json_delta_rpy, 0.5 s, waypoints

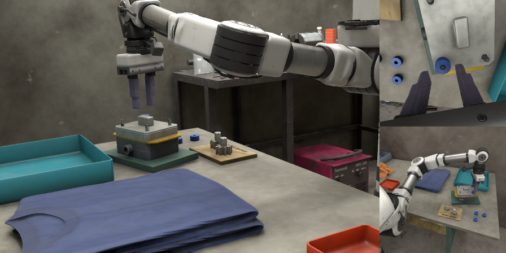R 743 -134 130, 0 0 -100, 73 69 0, 36. Base. Camera 696 1056 328, -5 -97 -22, -100 6 -6

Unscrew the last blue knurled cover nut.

{"arm": {"position": {"x": -0.2, "y": -0.3, "z": -31.2}}, "base": {"forward": -0.1, "left": 0.2, "turn_left": 0.0}}
